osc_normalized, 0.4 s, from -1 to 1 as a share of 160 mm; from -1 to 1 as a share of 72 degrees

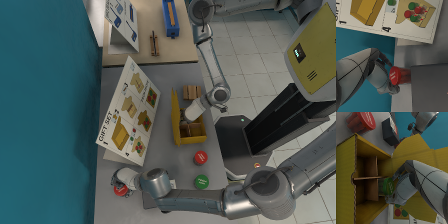R 554 16 885, 40 -38 -83, 72 70 3, 33, tips 13 17 134, 17 84 135, 7 48 68, -11 47 60. L 848 306 868, 42 34 -84, -67 74 -3, 44, tips 12 -11 134, 16 -95 135, 6 -47 81, -11 -44 71. Base. Camera 708 416 1734, -10 -45 -89, -99 12 5

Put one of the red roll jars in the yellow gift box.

[0.000, -0.003, -0.072, 0.000, 0.000, 0.000, 0.65, 0.003, -0.028, 0.006, 0.003, 0.026, 0.004, 0.000, 0.000, 0.000, 0.000, 0.000, 0.000, 0.001, -0.003, 0.000, 0.000, 0.000, 0.000, 0.33, -0.006, 0.005, 0.001, 0.000, 0.066, 0.000, 0.000, 0.000, 0.000, 0.000, 0.000, 0.000, 0.000, 0.000, 0.000]
